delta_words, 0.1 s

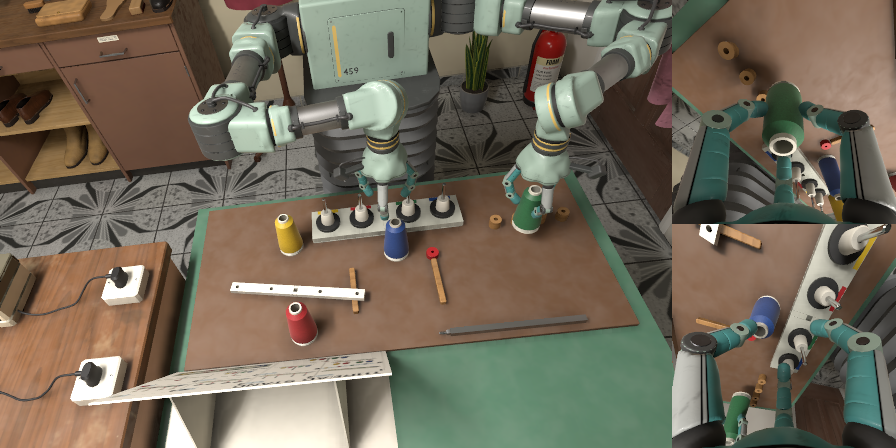R 18 724 666, 0 100 1, 14 -1 99, 68, tips 0 -42 147, 36 21 147, -36 21 147. L 311 746 645, 0 100 0, 5 0 -100, 40, tips 0 27 146, 25 -14 146, -24 -14 147. Base. Camera 878, -9 76 64, 99 12 0

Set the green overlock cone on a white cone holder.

R left 45 near 52 cw 9 open 1t500500500i501500500m499500500 L left 50 up 44 away 17 tipaway 0 close 14t500489496i486508494m514509494 B500500500
